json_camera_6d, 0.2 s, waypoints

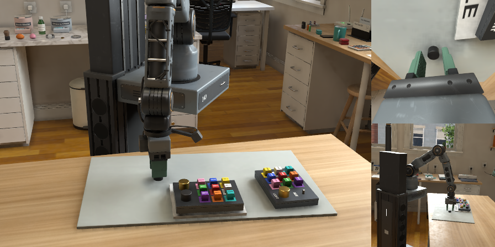R -72 118 1158, -1 92 38, 17 38 -91, 38. Base. Camera 1392, 1 -92 -38
{"arm": {"position": [-0.072, 0.118, 1.158], "rotation": [0.985, -0.055, 0.165, 0.174, 0.379, -0.909], "gripper": 0.038}, "base": [0.000, 0.000, 0.000]}

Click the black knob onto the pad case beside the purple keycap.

{"arm": {"position": [-0.072, 0.126, 1.161], "rotation": [0.985, -0.056, 0.165, 0.173, 0.378, -0.909], "gripper": 0.038}, "base": [0.000, 0.000, 0.000]}
